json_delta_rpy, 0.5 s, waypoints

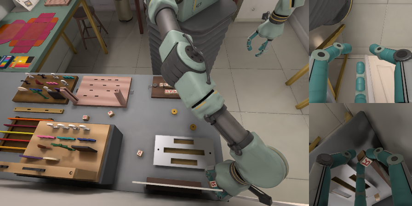R 632 -474 55, 1 -20 -98, -33 -93 18, 22, tips 0 -18 146, 17 10 147, -16 9 146. L 380 120 109, 0 0 -100, 25 97 0, 39, tips 0 27 147, 24 -13 147, -23 -14 147. Base. Camera 525 -612 640, -41 27 -87, 64 77 -7

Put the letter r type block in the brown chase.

{"right": {"position": {"x": -44.3, "y": 37.3, "z": 5.5}, "rotation": {"roll": 1.7, "pitch": 1.5, "yaw": 19.7}, "grip": 0.04, "thumb": {"thumb_x": 0.0, "thumb_y": 0.3, "thumb_z": 0.6}, "index": {"index_x": -5.5, "index_y": -2.1, "index_z": -2.0}, "middle": {"middle_x": 2.4, "middle_y": -0.5, "middle_z": -1.0}}, "left": {"rotation": {"roll": 0.0, "pitch": -0.1, "yaw": 0.0}, "thumb": {"thumb_x": 0.0, "thumb_y": 0.1, "thumb_z": 0.0}, "index": {"index_x": 0.0, "index_y": 0.1, "index_z": 0.1}, "middle": {"middle_x": 0.1, "middle_y": 0.1, "middle_z": 0.1}}}
